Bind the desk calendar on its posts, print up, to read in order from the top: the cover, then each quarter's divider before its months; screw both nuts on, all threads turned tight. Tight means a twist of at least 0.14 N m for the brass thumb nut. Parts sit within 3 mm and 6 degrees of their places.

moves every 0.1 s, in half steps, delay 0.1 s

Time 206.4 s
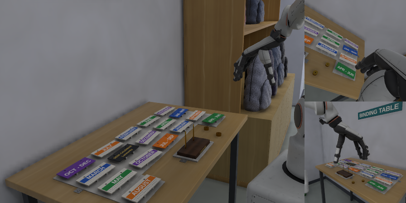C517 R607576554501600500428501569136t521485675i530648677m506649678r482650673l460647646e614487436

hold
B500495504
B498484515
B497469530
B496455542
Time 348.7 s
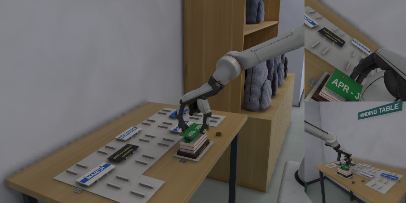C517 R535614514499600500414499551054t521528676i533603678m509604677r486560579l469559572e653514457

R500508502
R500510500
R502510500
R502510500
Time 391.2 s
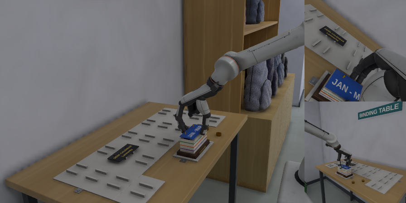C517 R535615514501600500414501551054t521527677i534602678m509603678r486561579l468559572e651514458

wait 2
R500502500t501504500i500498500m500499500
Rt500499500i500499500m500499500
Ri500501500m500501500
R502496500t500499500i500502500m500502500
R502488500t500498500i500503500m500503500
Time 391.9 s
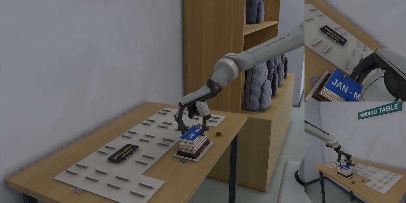C517 R534616514501600500414501551056t521526677i534603678m509603678r486561579l468559572e651514458

R500474500t500497500i500503500m500503500
R488454500i500505500m500504500r500499502l500499502
R472440499t500499500
R442454495500498500500r500497509l501497507
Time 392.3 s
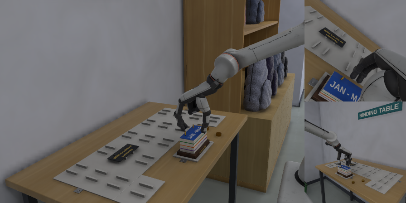C517 R534610514501600500414501551062t521523677i534607678m509607678r486561580l468559572e652514457

R416480494r500498506l501499504
R402498493t500501500l502498508
R400502491500498500500r500498505l501499506
R402506491500498502500
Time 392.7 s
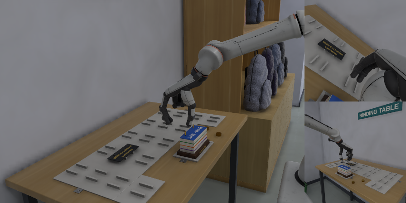C517 R517604512502600500413502550064t521523677i534609678m509609678r486558587l469557579e641513463

R402510493
R403516494501498504500r500500503l500500501
R404520492r500501502
R403522494
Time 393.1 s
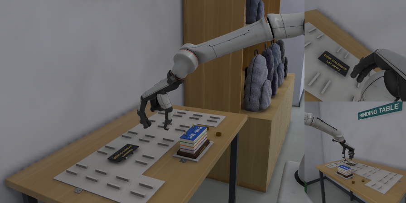C517 R495607510502600500413502549064t521524677i534609678m509609678r486556592l469556584e621515469

R403524494499498504500r500501501
R409532495
R416540494
R438546496
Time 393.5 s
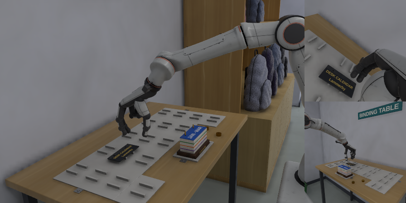C517 R474613508502600500412502548064t521524677i534609678m509609678r486557594l469556584e602521473

R462546499501498504500
R482536499
R494524499
R502512500
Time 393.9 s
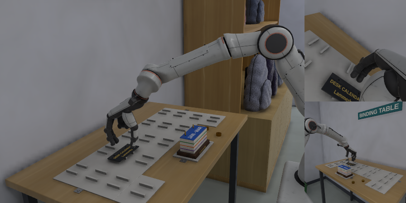C517 R464622507502600500412502547064t521524677i534609678m509609678r486557594l469556584e592527474

R502502502
hold
hold
hold
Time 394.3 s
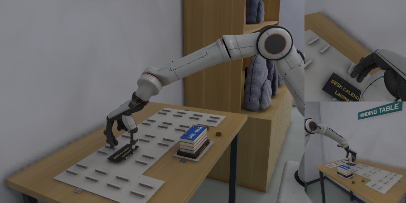C517 R464624507501600500412501547064t521524677i534609678m509609678r486557594l469556584e592527475

hold
hold
R504496501
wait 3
R502508500
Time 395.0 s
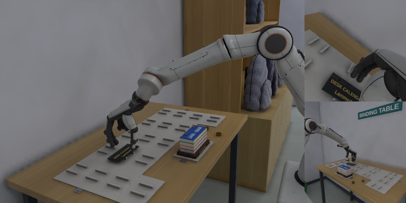C517 R464624507500600500412500547064t521524677i534609678m509609678r486557594l469556584e592527474

R502518498
R502526498
R502528500
R502524500500502502500
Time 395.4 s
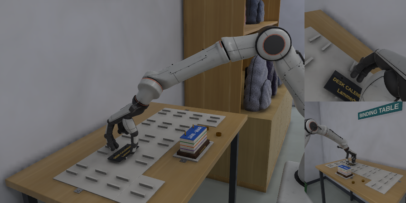C517 R464628507501600500412501547064t521524677i534609678m509609678r486557594l469556584e591528475

R504514501
R504504501
hold
hold
R502498500t500503500i499497500m500497500
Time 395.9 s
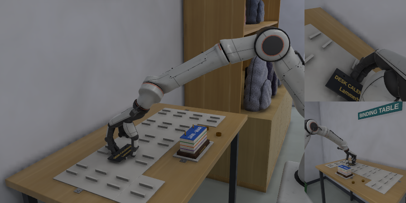C517 R464631507500600500412500547064t521524677i534609678m509609678r486557594l469556584e590528475

Rt500506500i499494500m500495500
hold
Rt500505500i500495500m500495500
Rt500501500i500499500m500499500
Rt500505499i500498499m499498499r500500498l501500499
R502496500t501508498i500497499m499498499r500500496l501501496
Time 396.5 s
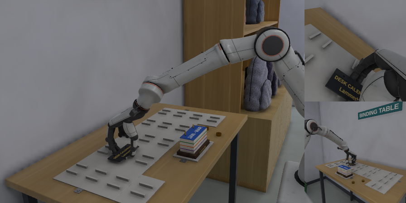C517 R464631507500600500412500547055t521527677i533604678m509604678r486557594l469556584e590528475

R502486500r500500496
R504468501t501508499i500495500m500496500r500500496l501501496
R516444501m500496499r500500496l501501497
R534426503t500507499r500500496l501501497
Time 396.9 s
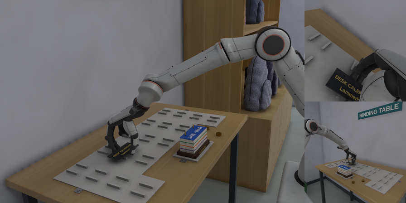C517 R464629507500600500412500547054t522529676i534604678m509604678r486557589l470557580e591528475

R564430504t500508499r500501496l500501497
R590448507r499501496l500501497
R602462509500502498500
R604464510r499501496l500501497
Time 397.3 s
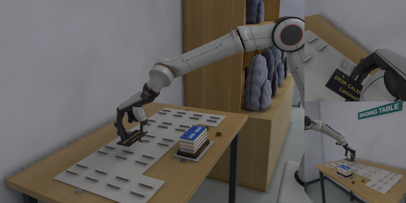C517 R477615508499600500412499548054t521528677i534604678m509604678r486558584l470558576e605520473

R606464508
R606466508
R606478508499502496500r500502498l500500498
R610490509
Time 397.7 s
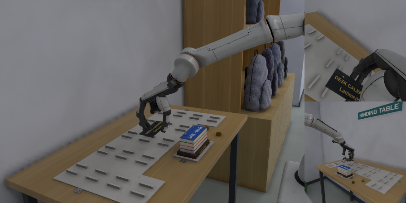C517 R499607510499600501412499548054t521528677i534604678m509604678r486558581l469559573e626514468

R608502509501502496500
R604510510
R594514508
R578514507
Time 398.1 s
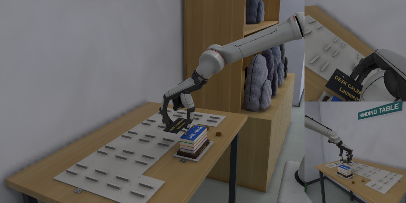C517 R522607513499600501413499549054t521528677i534604678m509604678r486560579l469559572e645513461

R556510507
R534506504
hold
R504500501
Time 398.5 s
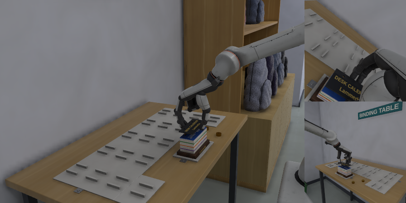C517 R534609514500600501413499550054t521528677i534604678m509604678r486560579l469559572e654514456

hold
hold
R502500500
R502500500500502500500
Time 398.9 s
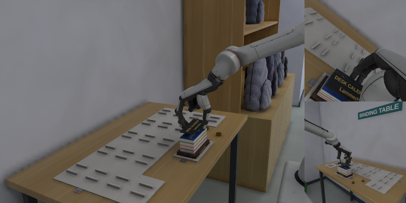C517 R535609514501600501413500550054t521528677i534604678m509604678r486560579l469559572e654514456

R502500500498502502500
R502502500497500504500
R502504500497500504500
R502506500
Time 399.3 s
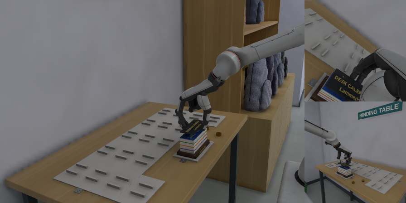C517 R535610514499600499413500550054t521528677i534604678m509604678r486560579l469559572e654514456

R500508502
R500508500
R500508500
R502508500500500502500
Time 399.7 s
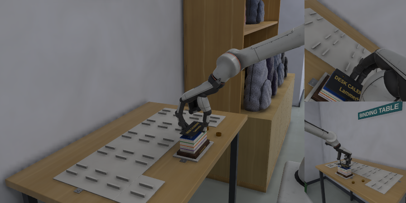C517 R535612514499600499414500550054t521528677i534604678m509604678r486560579l469559572e654514456

R502510500
R502508500
R500508500
R500508500
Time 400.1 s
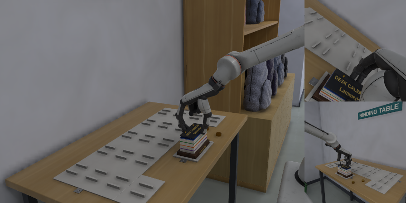C517 R535614514498600499414499550054t521528677i534604678m509604678r486560579l469559572e653514456

R502506500
R502502500
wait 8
Rt501507499i499496499m501497499r500501500
Rt500503500i500498500m500499500
Rt500499500i500501500m500501500r500499500
R500498500t500499500r500499500
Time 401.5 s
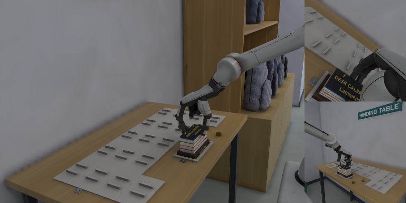C517 R535615514498600499414499550055t521528677i534604678m509604678r486561580l469559572e653514457

R500490500t500498500i500502500m500502500
R502480500t500498500i500503500m500502500
R502464500t500496500i500504500m500504500
R500452500t500497500i500505500r500499503l501498503
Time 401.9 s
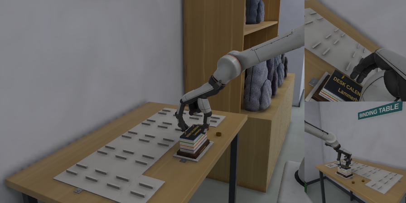C517 R535612514498600499414499550059t521526677i534607678m509606678r486560580l469559572e653514456

R500456500i500503500r500499505l501497507
R500468500i500501500m500501500r500499505l501498505
R502484500r500499509l501499508
hold
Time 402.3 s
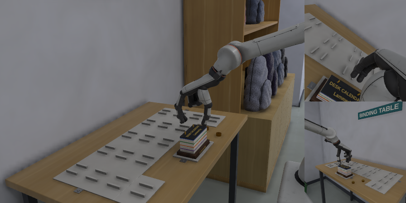C517 R535604514498600499414499550065t521523677i534610678m509609678r486558585l469556577e656515455

Rr500499506l501499505
Rr500500503l500500503
Rr500500503
hold
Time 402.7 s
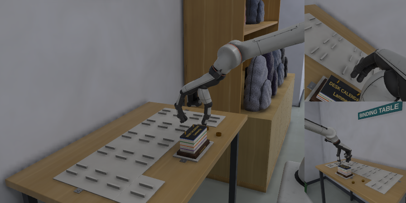C517 R535604514498600499414499550065t521523677i534610678m509609678r486557592l470555584e656515455

R500500502
R500502502
hold
R500500500
hold
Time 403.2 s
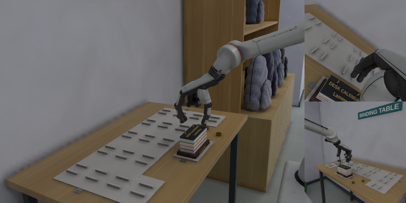C517 R535604514498600499414499550065t521523677i534610678m509609678r486557594l470556584e656515455

hold
Rt500499500i499502500m500499500
Rt500491502i497511502m499487495
Rt500477502i494525502m498464471
Rt501470500i492528500m499455443
Rt501471497i492522497m500470444
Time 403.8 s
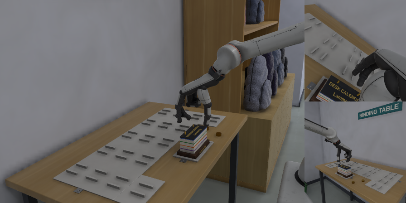C517 R535604514498600499414499550077t521507679i530629681m507582660r486557594l470556584e656515455

Ri493514496m502490460
Rt500492498i496508497m501499483
Rm501499491
hold
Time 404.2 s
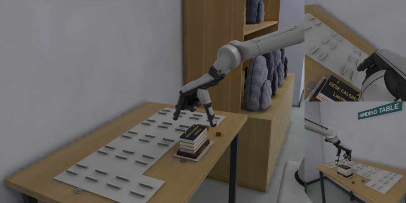C517 R535604514498600499414499550098t522485675i521646677m509563608r486557594l470556584e656515455

hold
R511498508500498500500t500505501i500494501
R524498521500496500500t500511501i500488501
R543498539500494500500t500513501i500489500
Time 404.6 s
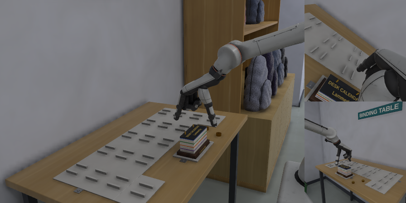C517 R536604515498600499413499549092t522487676i521640679m509562606r486557594l470556584e656515455

R559500554500492500500t500513500i500493498
R571498567502490500500t500512500i500493499
R578500572502490498500t500512500i500489500
R580508572501488496500t500513500i500486500
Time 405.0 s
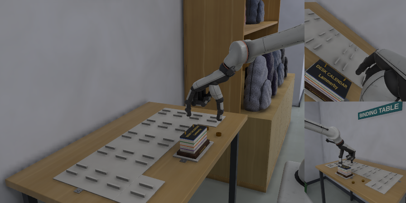C517 R549604528498600499410498544070t522504677i521629678m509562605r486557594l470556584e655515449

R574520569501488496500t500512500i500487500
R564546561503488496500t500511500i500488500
R551570551503488496500t500510500i500488500
R533578531501490496500t500510500i500488500
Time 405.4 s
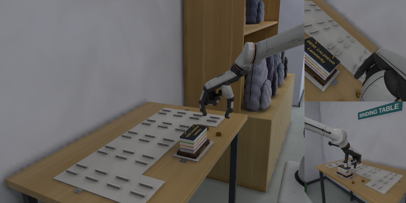C517 R564611542499600500406499535047t522519677i521612678m509562605r486557594l470556584e648514450

R517570516500492498500t500509500i500488500
R509552506502496498500t500509500i500495500
R504532501502498498500t500510500i500495500
R500514500t500501500r500500499
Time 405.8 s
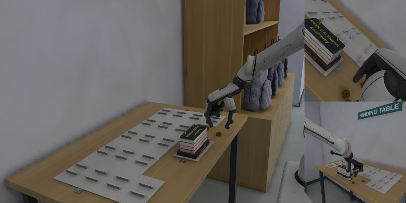C517 R568624546500600499405500531030t522530677i522600678m509562605r486557594l470556584e642513458

R500504500t500503499i500492499m500500496r500500496l501500497
Rt500502500i500498500m499500500r499500500l501500500
Rt500504500i500498500r499500500
Rt500501500i500502500m500500503r500500502l500500502
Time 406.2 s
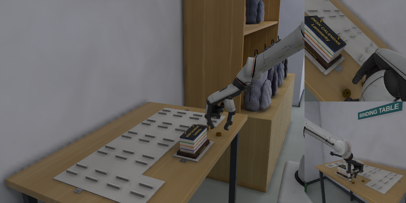C517 R568625546500600500405500530023t522534676i522596678m509562604r486557592l470556583e642513459

R502508498t500501500i500499500m500500501
R502518498i499501500
R502526498
R502528500
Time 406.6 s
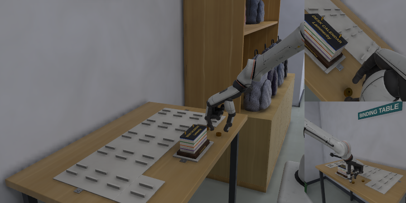C517 R568628546500600500405500530022t522535676i522597678m509561605r486557594l470556585e641513460

R500522500
R500516500
hold
hold
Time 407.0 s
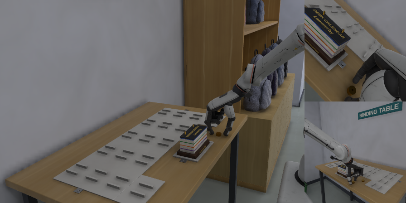C517 R568632546500600500405500530022t522536676i521597678m509561605r486557594l470556585e640513463

Rt499500500
hold
Rt499502500i500498500
Rt500504500i500496500
R502500500i500495500
Rt500504500i500495500
Rt500504500i500495500
R500500498i500495500
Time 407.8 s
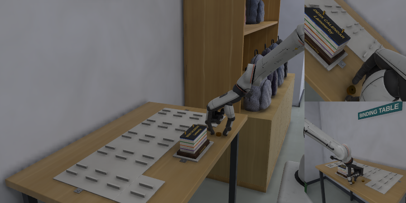C517 R568632546500600500405500530017t522539676i522594678m509561605r486557594l470556585e640513462

Rt499504500i500494500
Rt499504500i500494500
R500498500i501493500
R500488500t500504500i501493499
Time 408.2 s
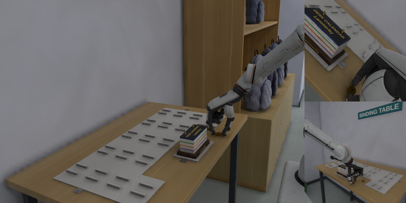C517 R568632546500600500405500530010t521544676i522589679m509561605r486557594l470556585e640513462

R500470500t500504500
R496440497500498500500t501503499i500496499
R491416494t501506498i501493498m500500496r500500496l500500497
R480404486t501506498i501493498m500500495l501501496
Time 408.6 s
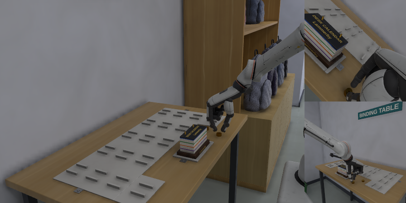C517 R568626545500600500405500530003t521548676i523583678m509561605r486557594l470556585e642513459

R466402477t500502501i500498501m500500501r500500501l500500501
R444422463i499501502
R426446453t499500502i499500502l500499503
R415476447t499504500i500495500
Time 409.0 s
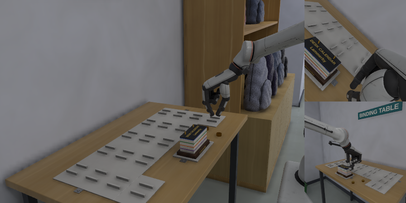C517 R560606540500600500405500530000t522551676i523579678m509561604r486557593l470556584e647514451

R411496446t500506500
R420510452t500506500
R435514459t500505500i500498500
R460518474t500502499i500496499
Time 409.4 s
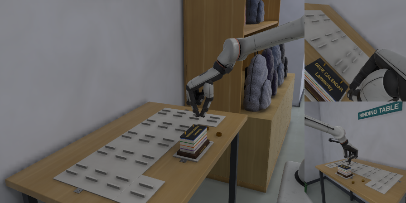C517 R542604529501600500405501530000t521556677i523575679m509561605r486557594l470555585e648514456

R482518488t500504498i501494498m500500497r500500497l501501498
R494512497t500504499m500500496r500500496l501501497
Rm500500496r500500496l501500496
Rm500500496r500500496l500500496
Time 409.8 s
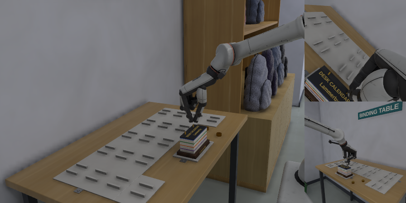C517 R536607525500600500404500530000t521556677i523574678m509562603r486557592l470556583e647513458

Rm500500496r499501497l500501497
Rm500501497r499501497l500501498
R500490500t501504498i501496499m500501498l500501499
R502478500
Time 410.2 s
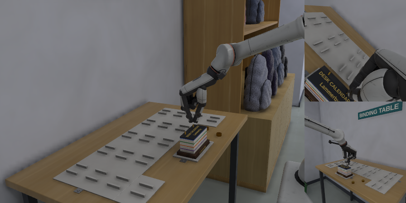C517 R536607525500600500404500530000t521557677i523574678m509562598r486558587l470557579e647513458

R504458503t500503498
R508444512l501500499
R520450532
R534468553
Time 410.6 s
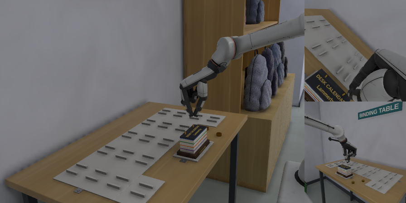C517 R537599526500600500405499530000t521556676i524574679m509563597r486558587l469557578e648514456

R536486558
R531494549i500497499
R522500535m500500499
R512500521
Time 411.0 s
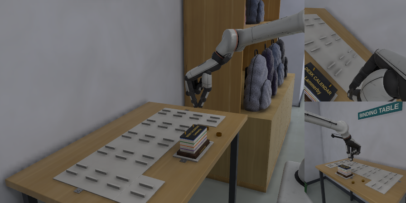C517 R543595537500600500404500530000t521556676i524574678m509563597r486558586l470557578e646513457

R506500509
hold
hold
hold
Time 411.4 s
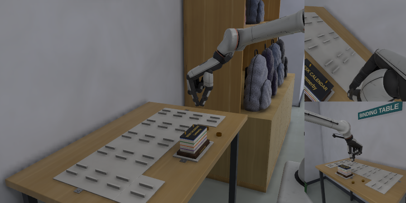C517 R545595540500600500404500530000t521556676i523574678m509563596r486558586l470557578e645513458

R500486500
R502468502t501503499
R502444513
R503432529t500503499i501498499
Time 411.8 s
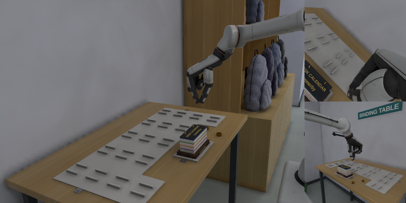C517 R545590541500600500405500530000t521556676i523574678m509563596r486558586l470557578e645513457

R500446551
R500472563
R502488553
R501492535
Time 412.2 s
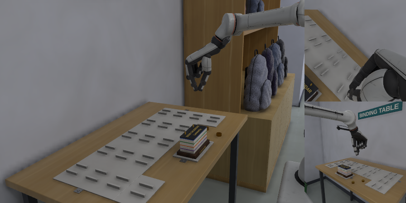C517 R545580552500600500405500530000t521556676i524574678m509563596r486558586l470557578e640513462

R501496515
hold
hold
hold
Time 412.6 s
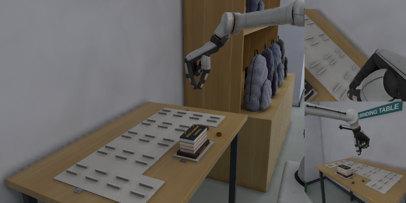C517 R545580555500600500405500530000t521556676i524574678m509563596r486558586l470557578e638513466

hold
hold
R500498498
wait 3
R507508497t500501499i500499500m500500501l501500501
R513520494t500491500i499510501m500499504r500500503l500500502
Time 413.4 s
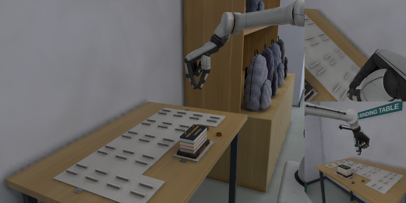C517 R545580554500600500405500530000t521556676i524574678m509563596r486558586l470557578e638513465

R527540489t500481501i497522502m500499507r500501505l501498504
R535558486t500479501i497526501m500500508r500501505l501498504
R542572484i498517499m500500503r500500503l501498504
R547580480t500494500i499506499m500500502r500499502l500500503
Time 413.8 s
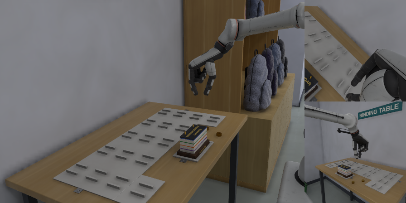C517 R550588553500600500405500530016t521541677i522593680m509562603r486558591l470556582e640513462

R551584479i500500499r500499502
R549582479
R547580480500502500500t500501500
R544578484
